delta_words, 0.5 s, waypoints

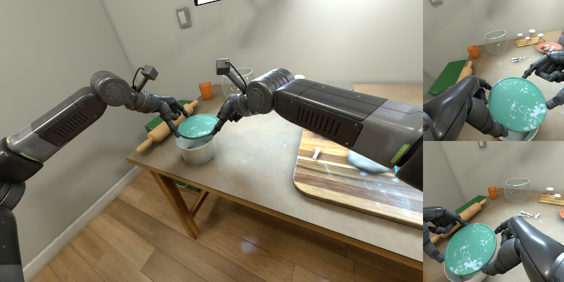R -35 265 447, -70 70 14, 21 0 98, 50, tips 10 3 125, 13 91 126, 6 44 66, -9 40 59, -21 40 53. L -147 264 467, 39 92 -8, -19 0 -98, 62, tips 14 5 124, 14 -100 125, 6 -44 74, -10 -40 66, -22 -39 59. Head 31 18. Camera 378, -11 60 79, 98 19 0

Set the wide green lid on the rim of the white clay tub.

R left 27 down 1 away 6 tipaway 1 cw 3 tipleft 3 close 3t507497501i502503500m500500500r499502500l500501501 L left 15 down 1 away 9 cw 3 close 15t508492502i503511502m500500500r500500500l500500500 E500501
